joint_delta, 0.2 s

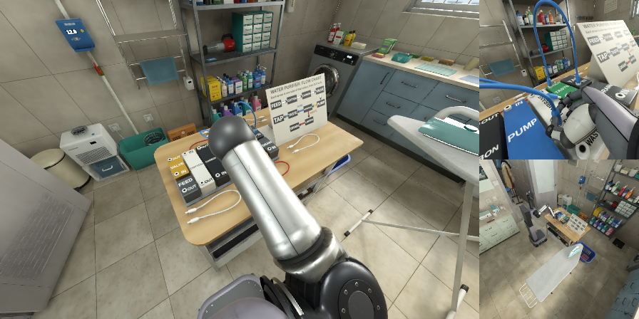R joints 115 -8 -31 109 -15 61 107, 581 -282 854, 71 49 -50, 57 -82 1, 4, tips 15 26 90, 16 48 92, 6 38 53, -8 36 47. Torso joints 703. Base. Head -28 48. Camera 120 -38 1375, 59 -32 -74, -47 -88 0

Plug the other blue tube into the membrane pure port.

R494495500500514505488496t503522485i504479483m500500501r500500501 B500500500 E500500
